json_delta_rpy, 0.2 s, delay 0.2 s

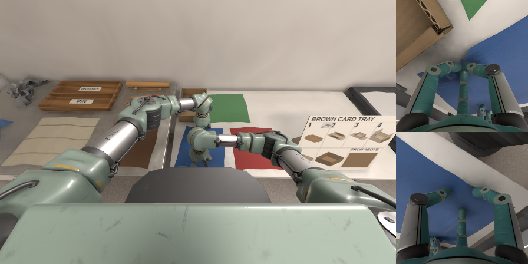R 349 -4 815, 0 1 -100, 8 100 1, 47, tips 0 -31 147, 27 16 147, -28 16 147. L 550 -23 811, 0 0 -100, -8 -100 0, 0, tips 0 8 142, 6 -5 142, -7 1 140. Base. Head 0 57. Camera 95 -1 1494, 54 0 -84, 0 -100 0

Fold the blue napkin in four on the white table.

{"right": {"position": {"x": -0.1, "y": 0.8, "z": -0.4}, "grip": 0.34, "middle": {"middle_x": 0.1, "middle_y": -0.2, "middle_z": 1.1}}, "left": {"grip": 0.03, "thumb": {"thumb_x": 0.0, "thumb_y": 8.7, "thumb_z": 5.0}, "index": {"index_x": 11.0, "index_y": -7.0, "index_z": 7.7}, "middle": {"middle_x": -10.5, "middle_y": -6.0, "middle_z": 7.2}}}
